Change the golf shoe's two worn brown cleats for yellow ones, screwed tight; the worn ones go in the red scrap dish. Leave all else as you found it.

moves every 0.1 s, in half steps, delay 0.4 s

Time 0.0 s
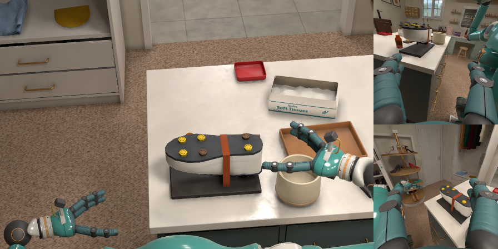C540 R543751523416506554554500584126t500425646i512574647m488574647e617817491 L429816532595507531532494405126t500575645i512426647m488426647e366858456

hold
R499494498 L500494500e506502505
R501480496502500499500e495482512 L500478500502500499500e516498512
R500462494e491468517 L499462498e522486516
R501450496502500501500e491454513 L499450498502500499500e520474519
R503444495e493450506 L501444498e515468521
R503452495e494456500 L501452498501500502500e512466513
R501460498e491462497 L500458500e512464507
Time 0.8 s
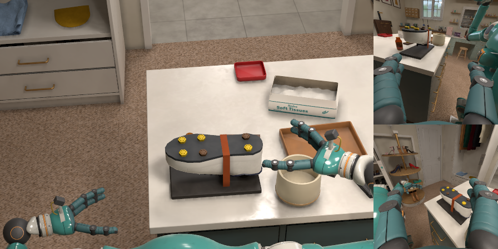C540 R543748522416506554554499584126t500425646i512574647m488574647e617815492 L429813532595507531532495405126t500575645i512426647m488426647e368858458

R500460500e490464495 L500458500500500500500e513462502
R500460500e489464493 L500460500e513460500
R502468506e486472489 L500470500e513462496
R501482510498502501500e483486486 L501484502496500501500e516468489
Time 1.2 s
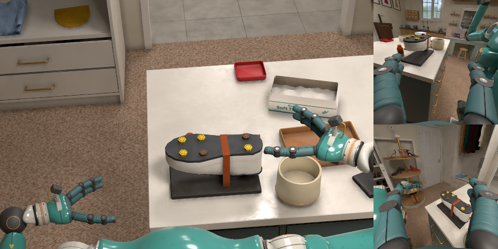C540 R543736521416505554554498584126t500425646i512574647m488574647e615805493 L429801532595507531532496405126t500575645i512426647m488426647e371852462

R500500515496502499500 L501502504e510482491
R501508510 L499508504496500501500
R502506506
hold
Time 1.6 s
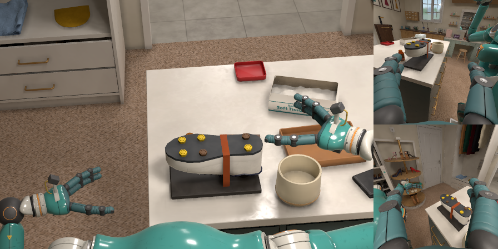C540 R543728521416505554554498584126t500425646i512574647m488574647e613797492 L429793532595507531531496405126t500575645i512426647m488426647e374843462

hold
L500484506502498501500t500496500i500504500m500504500
L499472519503496503500t500488500i500512500m500512500
L498470530496492516500t500488500i500512500m500512500
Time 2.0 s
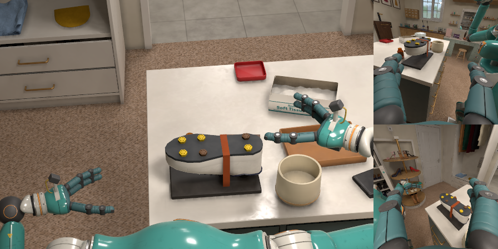C540 R543729523416507554554500584126t500425646i512574647m488574647e611798491 L429794533595508531531494405126t500575645i512426647m488426647e375841461

L497474539490488528500t500490500i500511500m500511500
L497476539488486535500t500493500i500511500m500511500
L496480537486486536500t500494500i500511500m500511500
L500484535486488536500t500494500i500511500m500511500
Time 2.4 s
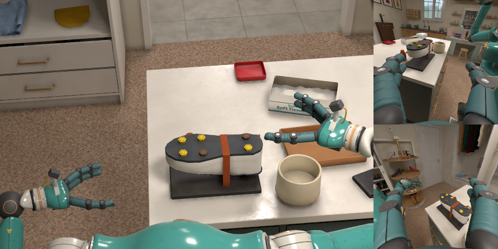C540 R543729523416507554554499584126t500425646i512574647m488574647e611797491 L429791535594510533534495406117t500568646i512434647m488434647e373840464

L500486535486486536500t500494500i500511500m500511500
L500488535485484534500t500493500i500511500m500511500
L500488534487484533500t500492500i500511500m500511500
L500488534487482533500t500491500i500512500m500512500
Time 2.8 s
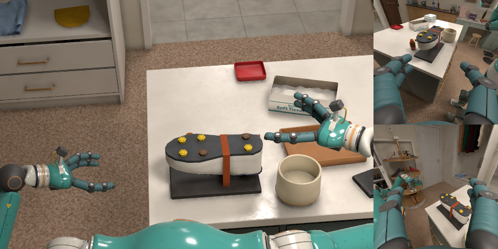C540 R543729523416507554554499584126t500425646i512574647m488574647e611797491 L428787544584537539544496410094t500558646i512447647m488447647e359824476

L500488535487480533500t500491500i500512500m500512500
L499490540489478533500t500491500i500512500m500512500e505410559
L499490544491476532500t500492500i500505500m500505500e517424562
L498490555495470526500t500489500i500506500m500506500
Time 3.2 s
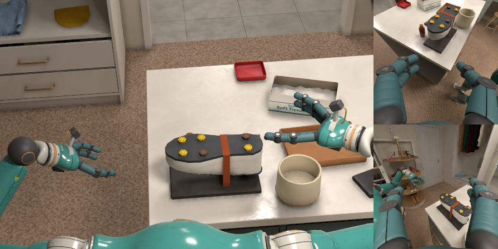C540 R543729523416507554554499584126t500425646i512574647m488574647e611797491 L428785552566561543554499416074t500550646i512459647m488459647e350803488

L497490568503464522500t500488500
L496492578506462519500t500499499i500502499m500502499
L496492585510460518500t500493498i500507498m500507498
L496494585513462517500t500495500i500501500m500501500
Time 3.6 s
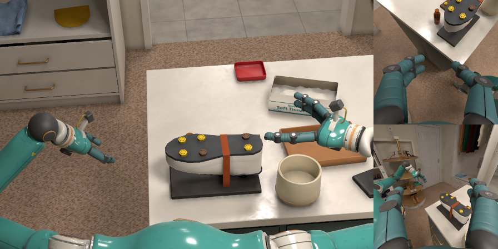C540 R543729523416507554554499584126t500425646i512574647m488574647e611797490 L427784561541578546568508427052t500540646i512470647m488470647e351783501

L496496578513466515500t500492498i500504499m500504499
L497496559510476512500t500487497i500508498m500508498
L499498538507488508500t500500501i500498500m500498500
L499500517504494505500i500496501m500496501
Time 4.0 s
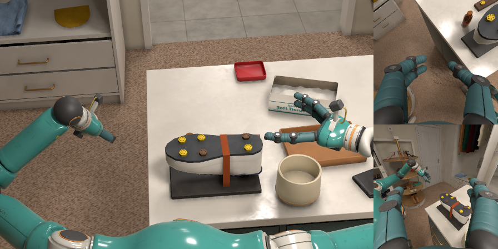C540 R543729523416507554554499584126t500425646i512574647m488574647e611797490 L426782579515580558584521450039t500532645i512475646m488475646e359775514

L501500504502498501500t500506502
hold
L500500500
hold
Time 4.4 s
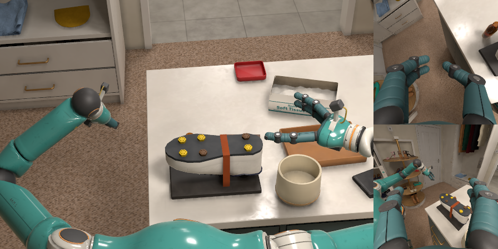C540 R543729523416507554554499584126t500425646i512574647m488574647e611797490 L425781591499577564588531465028t500523644i512478645m488478645e367772523

B500502497
B499505492
B498509487
B498513482
B498516476
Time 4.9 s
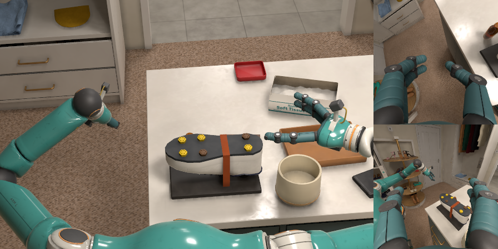C540 R543729523416506554554499584126t500425646i512574647m488574647e611797490 L425781591499576565588531465037t500528646i512474646m488474646e367772523

B497519470
B497522466
B497525462
B496528458
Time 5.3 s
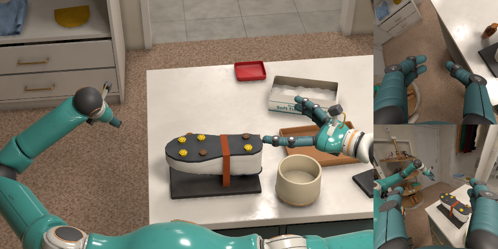C540 R542729519419506558558499581126t500425646i512574647m488574647e609797485 L427781593501576565587531461037t500528646i512474646m488474646e366772526

B496531454
B496533451
B495535448
B495536446
